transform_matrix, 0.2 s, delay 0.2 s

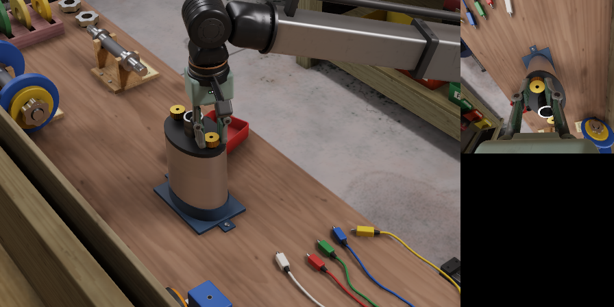R 897 -380 193, 0 0 -100, 95 -32 0, 27. Camera 1491 504 1011, -45 -63 -63, -80 60 -2
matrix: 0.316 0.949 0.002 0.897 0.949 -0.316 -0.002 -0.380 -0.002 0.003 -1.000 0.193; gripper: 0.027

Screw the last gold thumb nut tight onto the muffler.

matrix: 0.972 0.234 -0.001 0.897 0.234 -0.972 -0.003 -0.380 -0.002 0.002 -1.000 0.192; gripper: 0.016
